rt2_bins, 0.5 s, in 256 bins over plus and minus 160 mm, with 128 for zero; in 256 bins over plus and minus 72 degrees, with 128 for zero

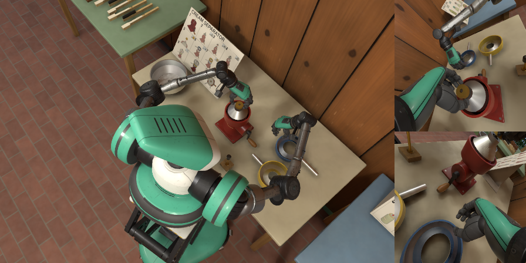R 575 -232 72, -2 -17 -99, 2 98 -17, 21, tips 15 29 124, 21 65 126, 4 65 125, -13 66 122, -28 68 109. L 520 -3 225, 1 0 -100, -26 97 0, 40, tips 16 -19 125, 21 -74 125, 4 -73 124, -13 -70 121, -28 -73 110. Base. Camera -248 -277 1502, 38 25 -89, 56 -83 1

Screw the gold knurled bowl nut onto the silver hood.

0 128 128 128 128 128 128 198 128 128 128 128 128 128 128 128 128 128 128 128 128 128 128 127 127 128 128 129 225 148 128 128 128 128 128 128 128 127 128 128 127 128 128 126 128 128 128 128
